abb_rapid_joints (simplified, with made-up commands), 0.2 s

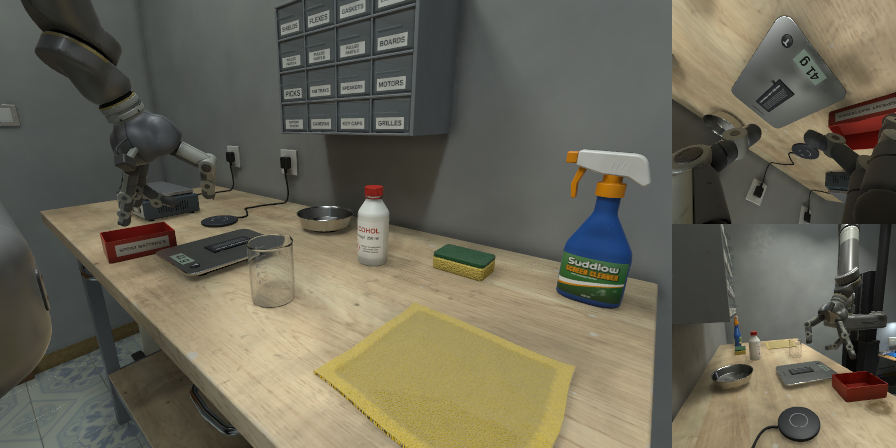R joints -56 18 -2 128 -67 27 -32, 433 351 1009, 48 7 -87, -61 74 -28, 54, tips 0 -42 169, 30 124 158, 0 36 165, -30 124 158. Torso joints 814. Camera 151 -307 1147, 70 65 -29, 68 -73 -1
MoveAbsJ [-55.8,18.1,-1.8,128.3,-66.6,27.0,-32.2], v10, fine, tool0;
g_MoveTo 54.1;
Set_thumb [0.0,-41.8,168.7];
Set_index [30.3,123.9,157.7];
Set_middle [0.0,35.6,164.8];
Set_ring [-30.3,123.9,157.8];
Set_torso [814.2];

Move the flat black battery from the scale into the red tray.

MoveAbsJ [-53.5,20.7,-2.5,125.4,-55.6,26.4,-27.7], v150, fine, tool0;
g_MoveTo 55.7;
Set_thumb [0.0,-39.8,163.7];
Set_index [30.3,124.3,156.4];
Set_middle [0.0,36.6,164.8];
Set_ring [-30.3,124.3,156.4];
